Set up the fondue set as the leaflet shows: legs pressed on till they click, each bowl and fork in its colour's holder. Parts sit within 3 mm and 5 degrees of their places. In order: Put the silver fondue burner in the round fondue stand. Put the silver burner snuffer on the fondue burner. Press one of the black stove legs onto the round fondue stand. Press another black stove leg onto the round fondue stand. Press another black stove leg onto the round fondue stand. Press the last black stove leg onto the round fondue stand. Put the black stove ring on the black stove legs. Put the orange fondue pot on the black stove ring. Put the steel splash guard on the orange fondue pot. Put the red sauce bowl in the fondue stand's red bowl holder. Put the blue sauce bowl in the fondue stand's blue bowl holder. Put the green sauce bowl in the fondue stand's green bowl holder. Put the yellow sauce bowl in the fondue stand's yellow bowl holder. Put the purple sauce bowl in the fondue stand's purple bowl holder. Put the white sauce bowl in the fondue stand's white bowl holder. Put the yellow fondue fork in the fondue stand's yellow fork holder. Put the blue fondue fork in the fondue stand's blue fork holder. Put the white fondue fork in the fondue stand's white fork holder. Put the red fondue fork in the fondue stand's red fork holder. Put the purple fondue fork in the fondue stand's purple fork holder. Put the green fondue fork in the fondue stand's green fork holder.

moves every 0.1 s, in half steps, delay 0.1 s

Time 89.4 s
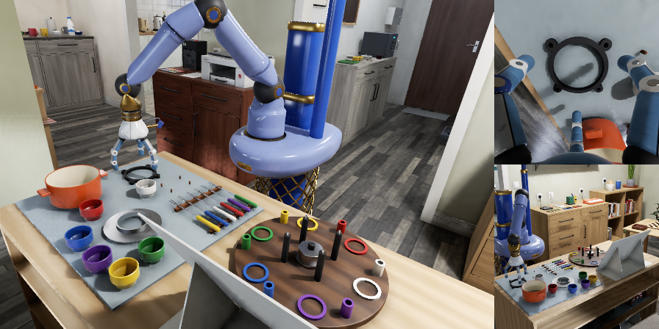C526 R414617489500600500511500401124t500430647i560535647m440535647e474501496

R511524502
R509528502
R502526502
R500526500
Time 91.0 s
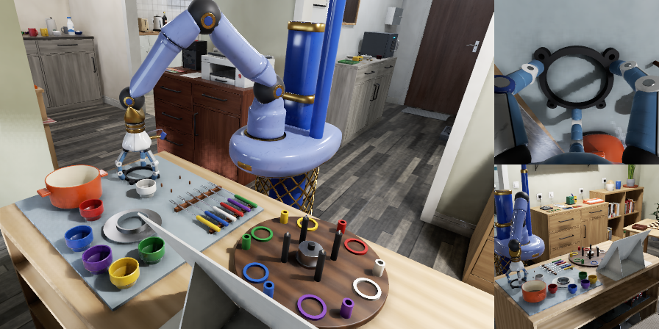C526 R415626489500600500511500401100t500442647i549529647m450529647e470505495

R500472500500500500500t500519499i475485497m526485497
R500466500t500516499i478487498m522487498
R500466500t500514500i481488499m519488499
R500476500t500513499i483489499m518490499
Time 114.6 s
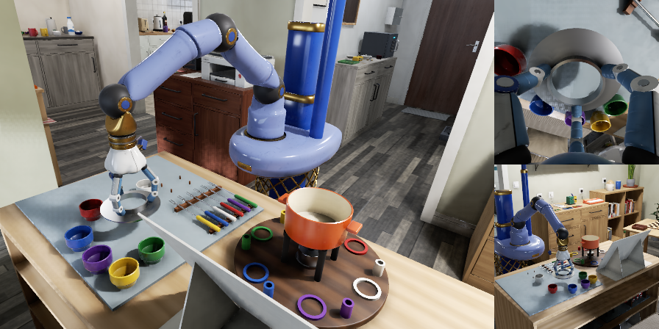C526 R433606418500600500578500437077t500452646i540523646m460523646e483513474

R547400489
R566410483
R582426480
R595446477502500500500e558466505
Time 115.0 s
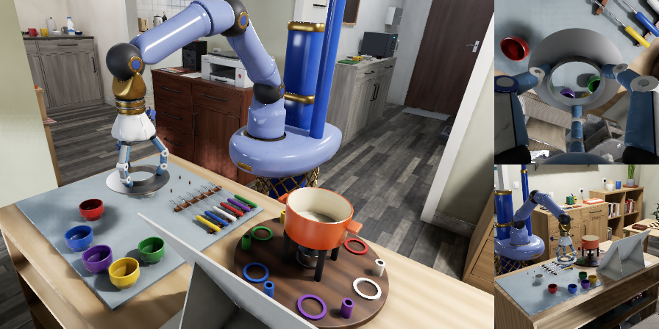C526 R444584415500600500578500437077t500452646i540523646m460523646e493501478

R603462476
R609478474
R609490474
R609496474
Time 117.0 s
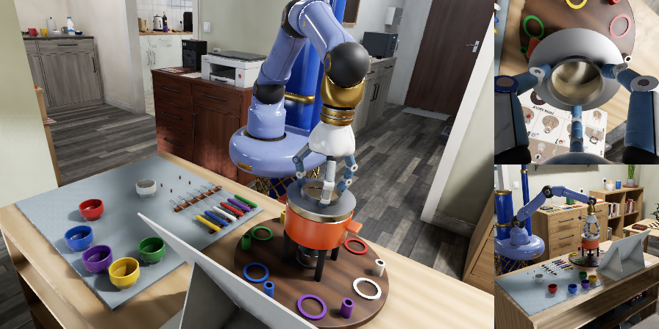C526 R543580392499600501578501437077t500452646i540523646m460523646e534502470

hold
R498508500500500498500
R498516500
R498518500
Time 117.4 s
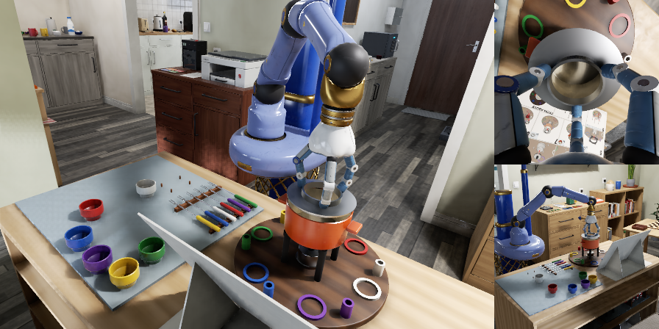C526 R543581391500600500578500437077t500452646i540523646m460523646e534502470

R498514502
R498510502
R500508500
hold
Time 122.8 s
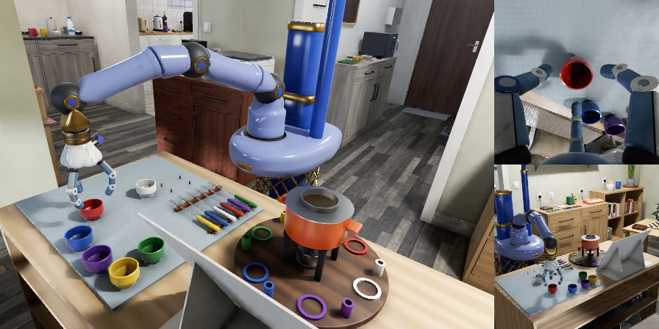C526 R402612428500600500582500443075t500454647i539523646m461523647e464533476

R502538498498500502500
R500542498
R500530500t500503500i498499501m502499500
R500522500t500505500i496498501m504497500
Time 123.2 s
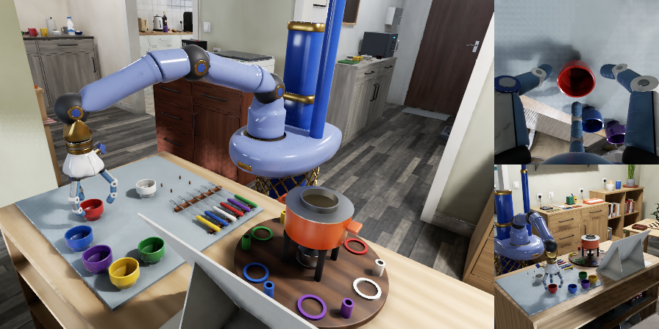C526 R402618427500600500582500443075t500454647i539523646m461523647e464534476

R500516500t500505500i496498500
Rt500503499i496498499m504498499
Rt500508498i490494498m510494498
Rt500503499i497498499m503499499
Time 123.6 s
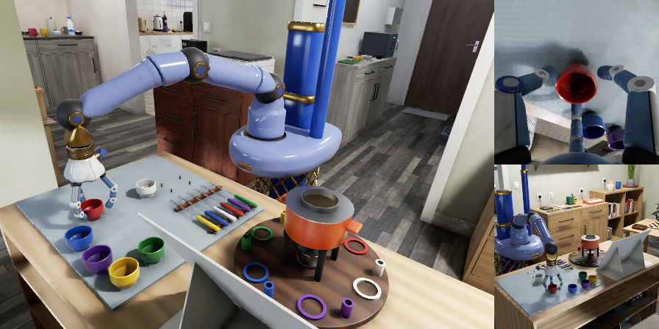C526 R402621427499600500582500443062t500461646i534520646m467519646e464536475

Rt500510498i489493497m511494497
Rt500501501i501501501m499501501
Rt500500501i499500501m501500501
Rt500509498i488493497m512493497
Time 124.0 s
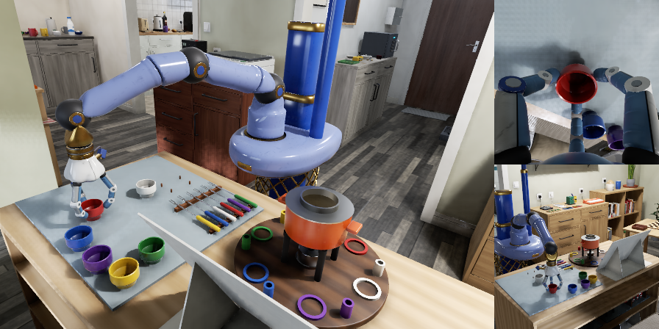C526 R402621427499600499582500443055t500464646i531518646m470518646e464536475

Rt500518494i476486490m524486490
Rt500521493i474485488m526485488
R500496500t500518494i478487490m523487490
R500490500t500515495i481489492m520489492
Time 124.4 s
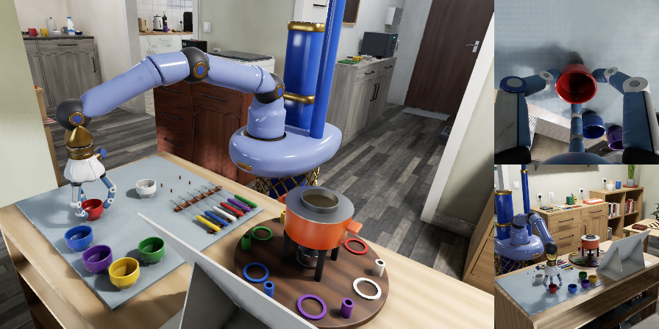C526 R402621427499600500582500443051t500466646i528517646m471516646e464536475

R500480500t500513496i483489493m518490493
R500474500t500512496i484490494m517491494
R500468500i485491494m516492494
R500466500i485491495
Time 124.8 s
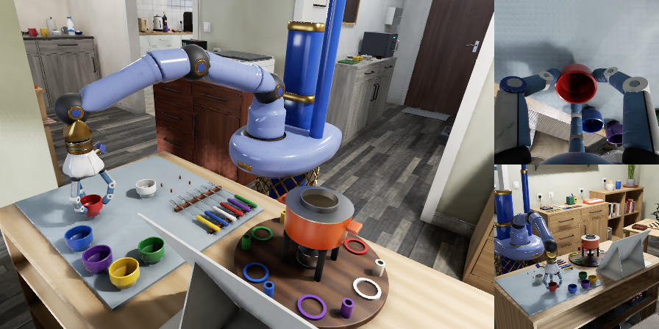C526 R402617427499600499582500443051t500466646i529517646m471516646e464534476

R500476500t500512497i486491495m515492495
R500490500t500511497
hold
Ri486492495
R500496500m514493495
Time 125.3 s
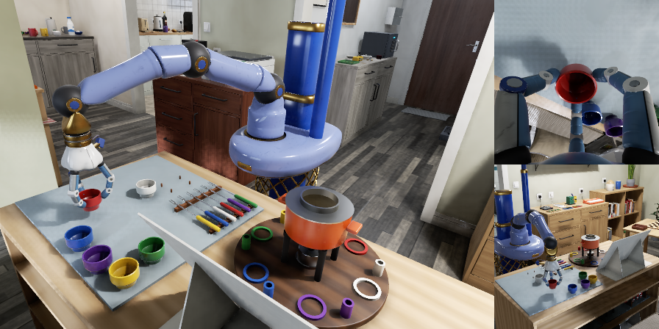C526 R402613427499600499582500443052t500465646i529516646m471516646e465532476

R502476500
R502448500
R508418498
R512400498
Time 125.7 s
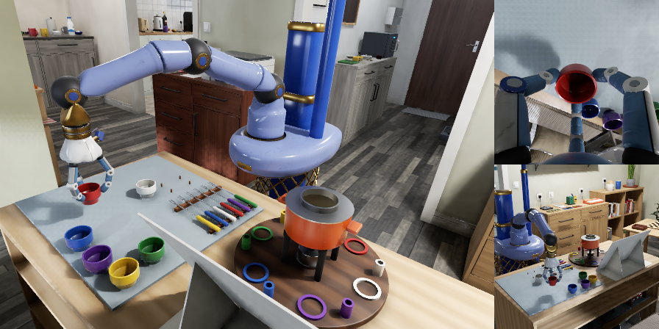C526 R403603427499600499582500443052t500465646i529517646m471516646e466528477

R524392495
R536394495
R551402492
R566410491
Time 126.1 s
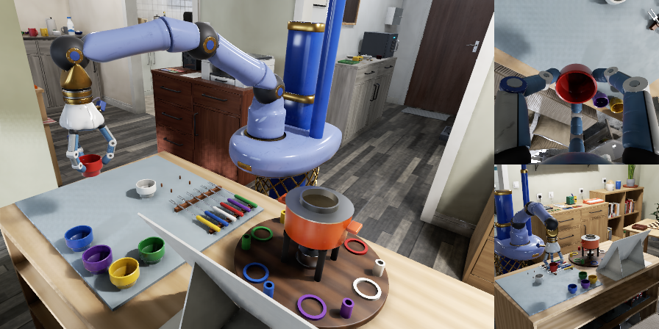C526 R410582426499600499582500443052t500465646i529517646m471516646e472517479

R581426488
R595444487
R606464487
R609478487504500499500e573446510
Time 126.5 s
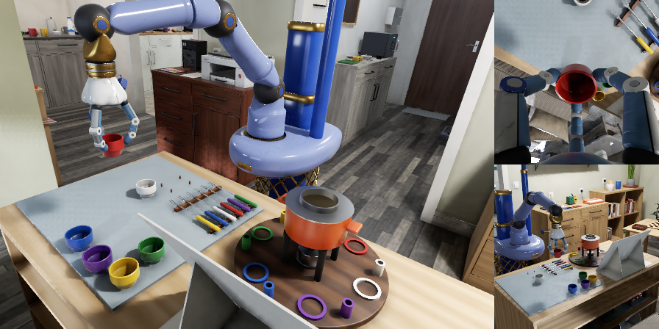C526 R426570424499600499582500443052t500465646i529517646m471516646e482506482

R611488486e569454509
R615496483e564460514
R613498486e558466517
R611498486
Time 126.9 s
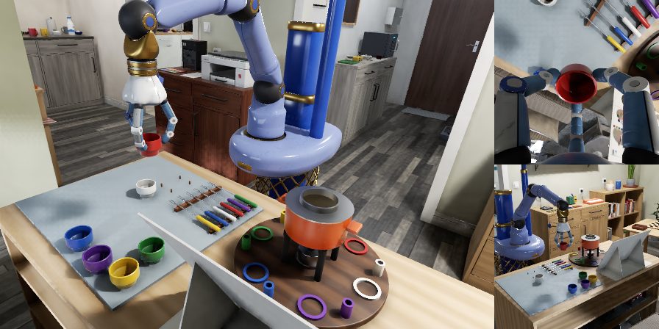C526 R449569421499600500582501443052t500465646i529517646m471516646e496495484

R611498484
R613498484
R613498486
R611498486
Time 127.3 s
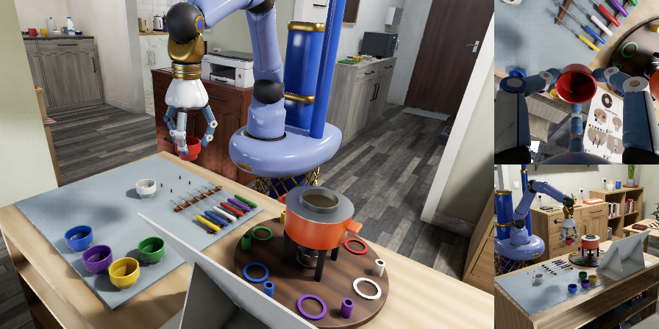C526 R473568417499600500582501443052t500465646i529517646m471516646e507489488

R611500486
R613500484
R613498484
R611498486
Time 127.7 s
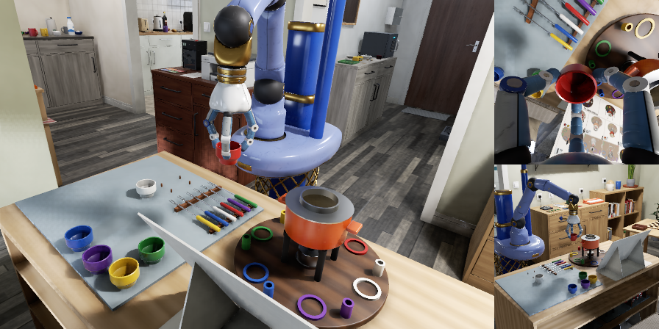C526 R496569414499600500582501443052t500465646i529517646m471516646e515487490

R611500486
R611500486
R611498484
R611498486
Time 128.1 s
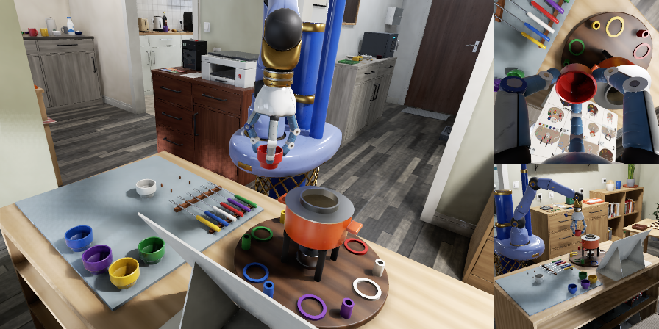C526 R519568411499600500582501443052t500465646i529517646m471516646e522487490

R613500486
R613502486
R611506484e545518479
R609514485
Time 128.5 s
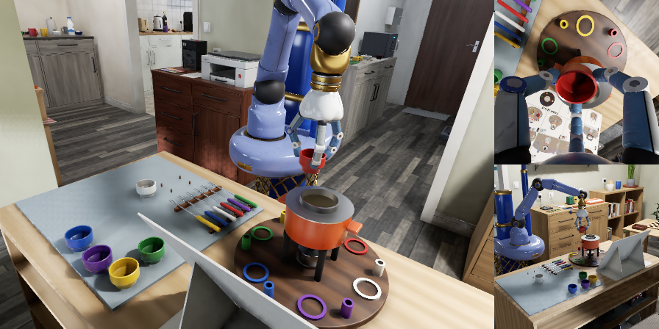C526 R543569408500600501582501443052t500465646i529517646m471516646e529489486

R606528487
R600544488
R587564489
R574580492
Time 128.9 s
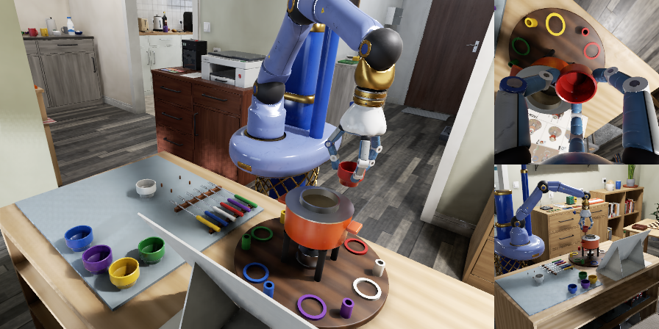C526 R564576405500600501582501443052t500465646i529517646m471516646e538494480

R552594494
R532604498
R516606499
R506604501
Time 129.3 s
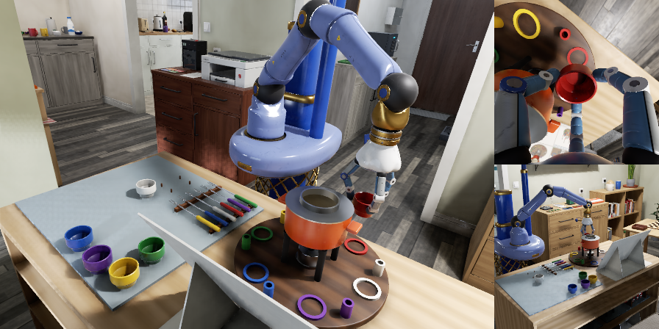C526 R575596404500600501582501443052t500465646i529517646m471516646e545502473

R500588502
R496566501
R498536500
R498514500
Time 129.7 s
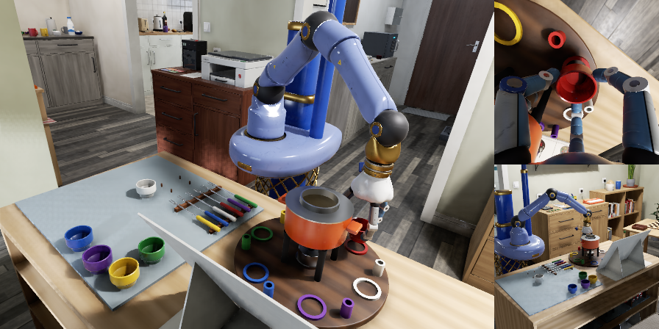C526 R575613404500600501582501443052t500465646i529517646m471516646e547509468

hold
hold
R500510498
R500520498498500502500i487491495m514492495
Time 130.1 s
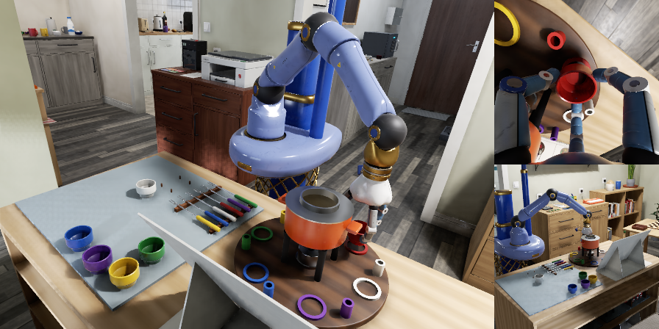C526 R575614404500600500582500443052t500465646i529517646m471516646e547510468

R500522498
R500516500
R498512500
R500510500
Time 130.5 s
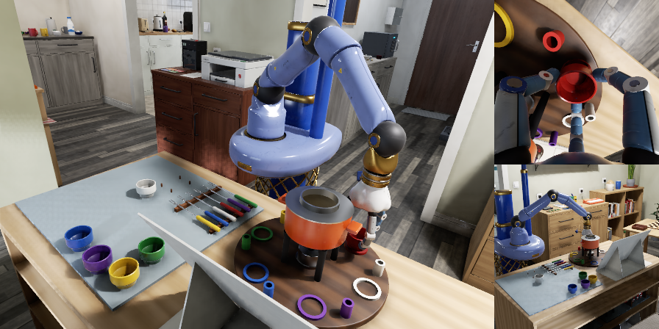C526 R575618403499600500582501443052t500465646i529516646m471516646e548512466

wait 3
Rt500509498i490494497m510494497
R500498500t500503499i497498499m504498499
Rt500499500i501500500m499500500
Rt500499500i501500500m499501500
Rt500498500i501501500m499501500
Rt500498500i502501500m498501500
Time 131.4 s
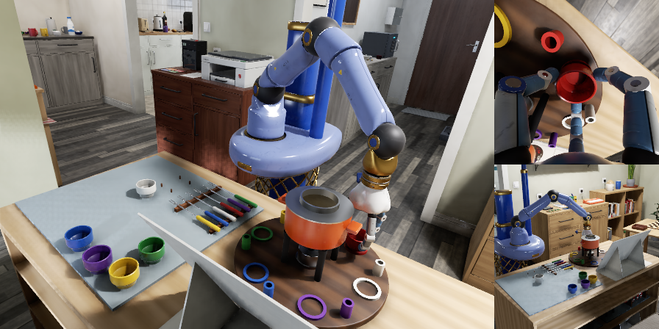C526 R575619403499600500582501443056t500463646i531517646m469517646e549512466

Rt500494500i506503500m494503500
Ri506504500m494504500
hold
R500494500
R498472500
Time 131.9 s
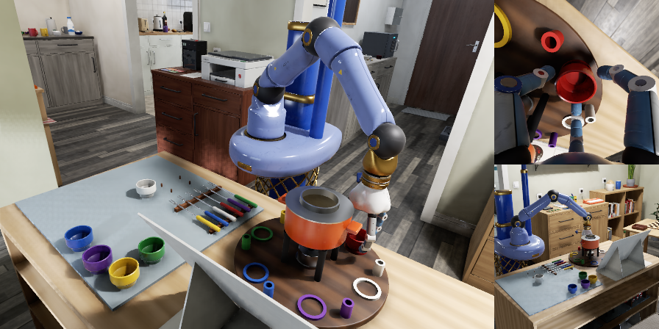C526 R575619403499600500582501443068t500458646i536520646m464520646e549512466

R498444500t500497501i503502501m497502501
R496418501
R494400499498500500500t500498500e494458534
R487392498498502502500
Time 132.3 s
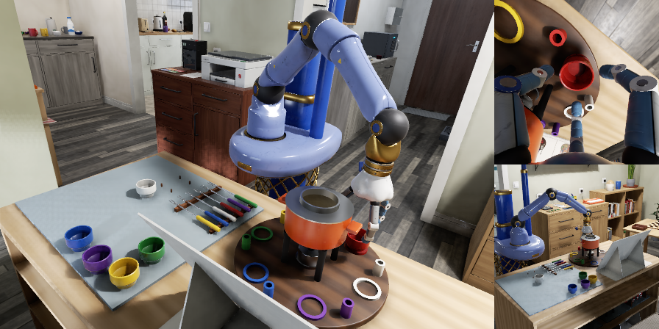C526 R574606403499600499582500443074t500455647i539522647m461522647e547505471

R479390498498502502500
R465394497498502502500
R453398497498502502500
R438410496498502502500
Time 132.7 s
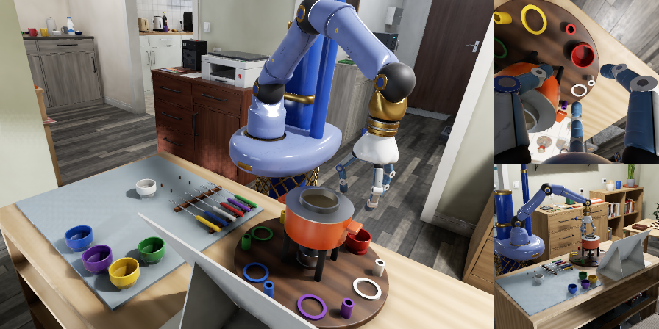C526 R570586403498600497581500442075t500455647i539523647m461523647e544499477

R424422497498500502500
R409440495498500502500
R400456497498502502500
R391476495498502502500
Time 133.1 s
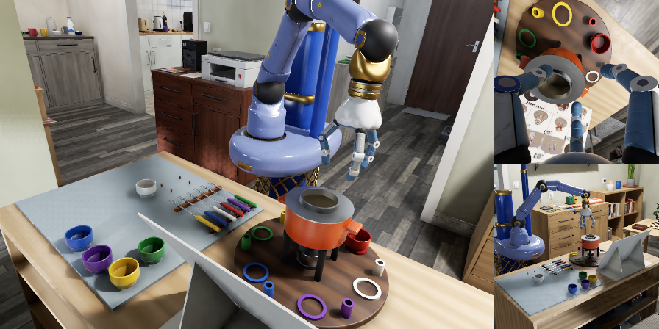C526 R552568403497600495581500441075t500455647i539523647m461523647e534491483

R389488495499502504500
R389496495499502504500
R389500497496502503500
R387500498
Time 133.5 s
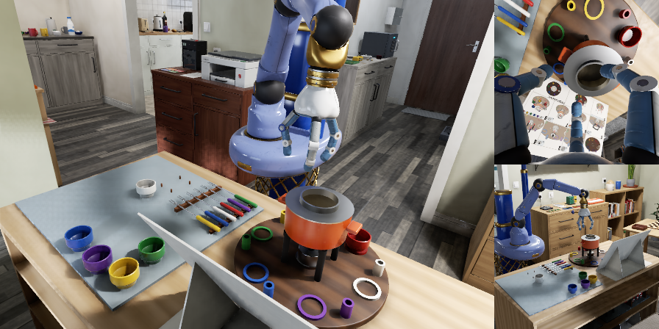C526 R529566402495600494580501440075t500455647i539523647m461523647e526489485

R387500498496502503500
R387500496
R387500496498502502500
R387500496498502502500
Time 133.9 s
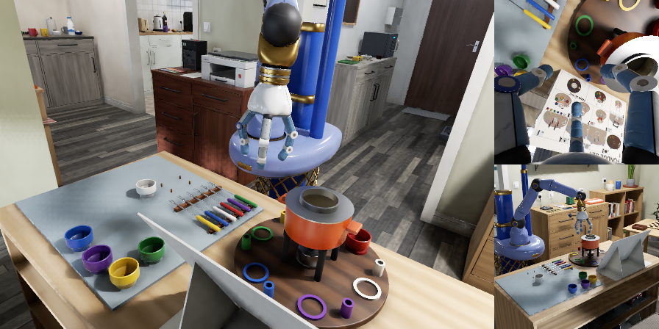C526 R509566401494600492580500439075t500455647i539523647m461523647e521489485

R387500496496502503500
R387500498496502503500
R387500496496502503500e466516484
R387500496496502503500
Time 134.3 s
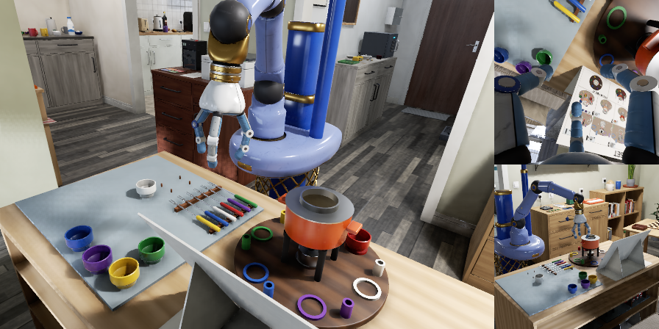C526 R485566400493599491579500439075t500455647i539523647m461523647e512492483

R387500496496502503500
R387502498496502503500
R387502498497502505500
R387500496
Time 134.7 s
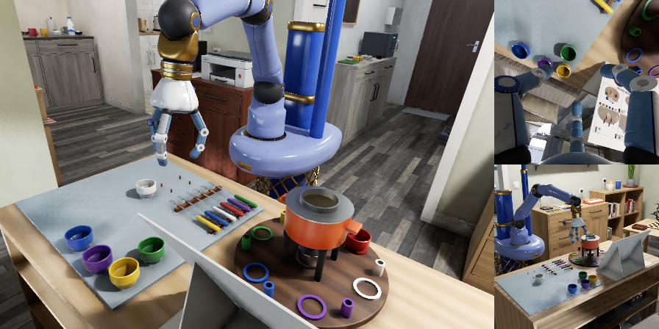C526 R459566400491599489578500438075t500455647i539523647m461523647e500499477

R387502496496502503500
R387508496496502503500
R389516497495502503500
R393534497
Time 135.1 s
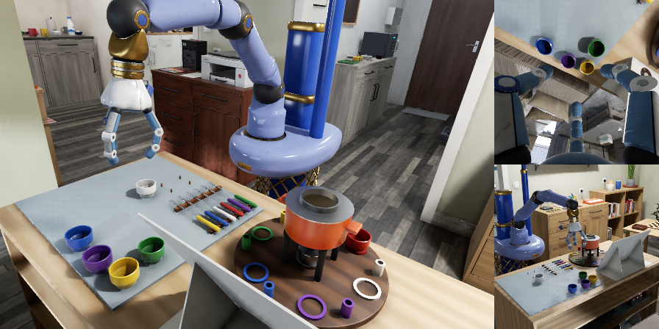C526 R438567399490599488578500437075t500455647i539523647m461523647e490508473

R402550497496502503500
R416570496496502503500
R430584497495502503500
R447596498495502503500
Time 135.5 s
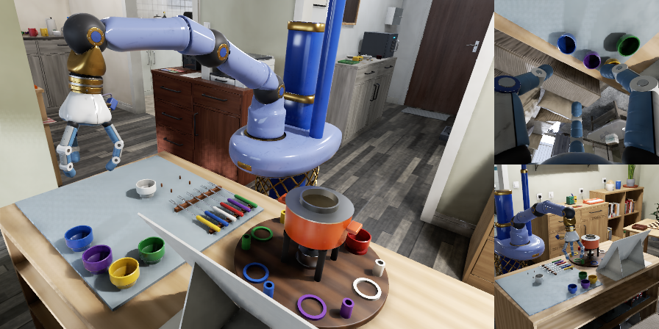C526 R418576398488598486577500436075t500455647i539523647m461523647e476526469

R461602498
R475606499497502505500
R485602499
R496584499
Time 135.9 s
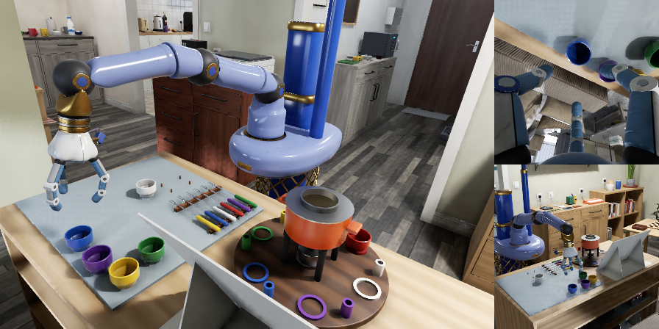C526 R409598398487598484576500435075t500455647i539523647m461523647e471536469

R498564498
R500534500498502500500
hold
hold
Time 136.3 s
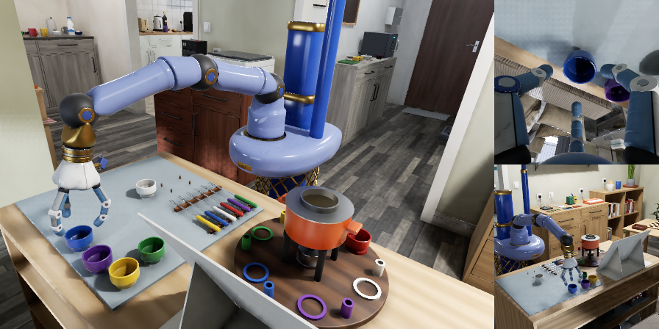C526 R408611398486598483576500435075t500455647i539523647m461523647e471539468

hold
R502524500
R502544502500500502500
R502544502
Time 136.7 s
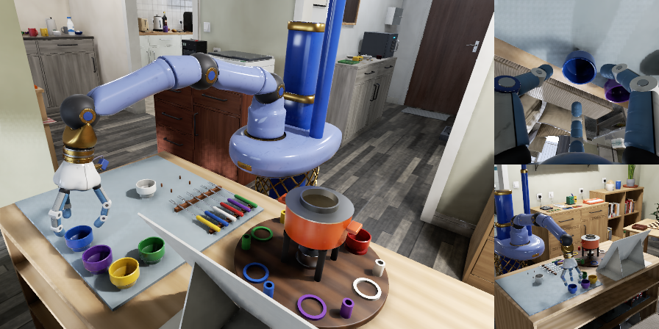C526 R408613398486597483575500434075t500455647i539523647m461523647e471539468

R502530502t500503500i497499500m503498500
R500520502t500505500i495497500m505497500
R500514500t500505500
Ri496497499m504497499
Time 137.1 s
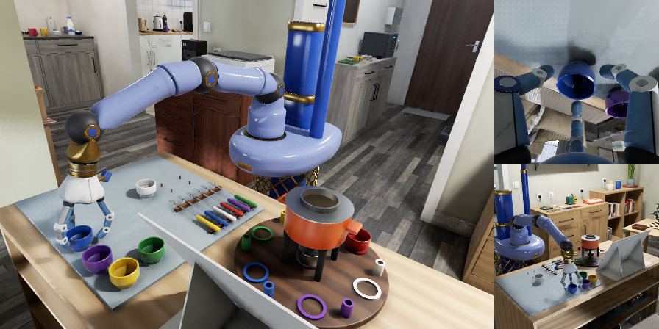C526 R408620398485597483575500434071t500457647i538522647m463521647e470541467

Rt500509498i489494497m511494497
Rt500502500i497499500m503499500
Rt500504500i496498500m504498500
Rt500502500i497498500m503498500
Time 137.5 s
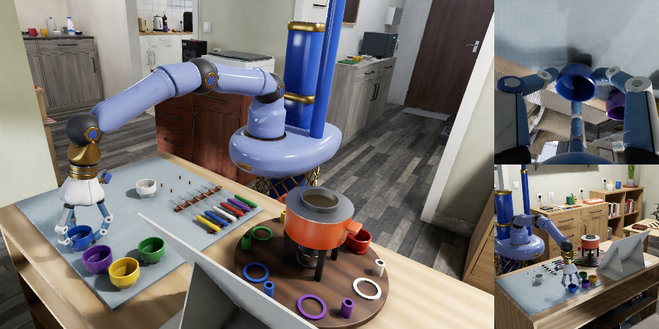C526 R408621398485597483575500434055t500464646i530517645m470517646e470541467

Rt500512497i485491495m516491495
Rt500520493i475485489m525485489
Rt500521493i475486488m525486488
Rt500518494i477488490m522488490
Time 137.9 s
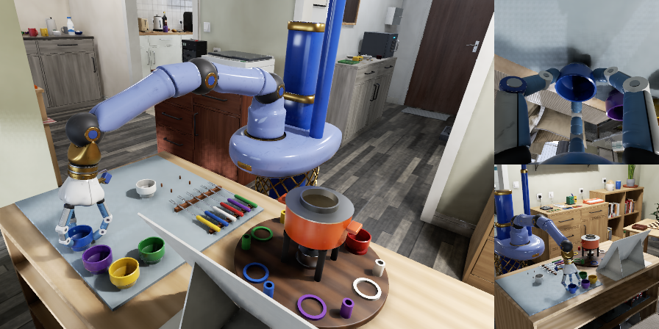C526 R408621398485597483575500434051t500465646i529516646m472516646e470541467

R500494500t500516495i480489492m519489492
R500488500t500514496i482490493m517490493
R500480500t500513496i483491494m516491494
R500474500m515491494
